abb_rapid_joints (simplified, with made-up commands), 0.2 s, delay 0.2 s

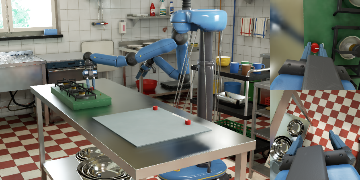R joints 26 -14 140 0 -91 0, 396 -368 36, 51 -25 -82, -43 -90 0, 94. L joints -5 59 39 -19 -107 115, 697 231 69, -14 32 -94, 91 41 0, 29. Torso joints 610. Base. Camera 137 2776 650, 10 -97 -23, -100 -9 -1
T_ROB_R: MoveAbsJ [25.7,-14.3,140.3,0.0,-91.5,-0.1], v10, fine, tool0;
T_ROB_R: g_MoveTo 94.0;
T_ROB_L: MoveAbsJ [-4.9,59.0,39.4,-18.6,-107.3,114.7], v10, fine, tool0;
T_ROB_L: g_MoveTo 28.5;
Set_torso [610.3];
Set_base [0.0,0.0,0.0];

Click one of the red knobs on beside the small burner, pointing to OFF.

T_ROB_R: MoveAbsJ [25.7,-14.4,140.2,0.0,-91.3,-0.1], v10, fine, tool0;
T_ROB_L: MoveAbsJ [-4.8,59.3,38.9,-18.5,-107.3,115.2], v10, fine, tool0;
T_ROB_L: g_MoveTo 42.4;
Set_base [0.1,-0.1,0.0];
